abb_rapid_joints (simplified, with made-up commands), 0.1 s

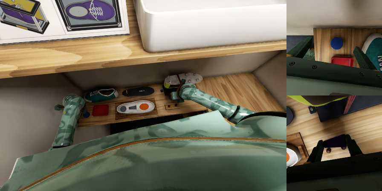R joints 0 47 -33 110 46 -81 72, 348 -313 88, 32 -4 -95, -14 -99 0, 57. L joints 4 17 -10 96 31 -113 120, 380 356 85, 11 37 -92, 96 -29 -1, 110. Torso joints 497. Base. Camera 88 -15 716, 46 -11 -88, -23 -97 0
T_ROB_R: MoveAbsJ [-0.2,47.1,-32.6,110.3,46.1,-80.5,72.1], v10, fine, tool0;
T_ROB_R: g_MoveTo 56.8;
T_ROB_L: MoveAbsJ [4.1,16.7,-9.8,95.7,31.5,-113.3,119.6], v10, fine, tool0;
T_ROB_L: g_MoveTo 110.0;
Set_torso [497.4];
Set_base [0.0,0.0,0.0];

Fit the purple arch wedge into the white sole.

T_ROB_R: MoveAbsJ [2.7,39.3,-35.8,110.9,43.4,-88.7,76.5], v400, fine, tool0;
T_ROB_R: g_MoveTo 47.0;
T_ROB_L: MoveAbsJ [4.1,16.7,-9.8,95.7,31.5,-113.2,119.5], v10, fine, tool0;
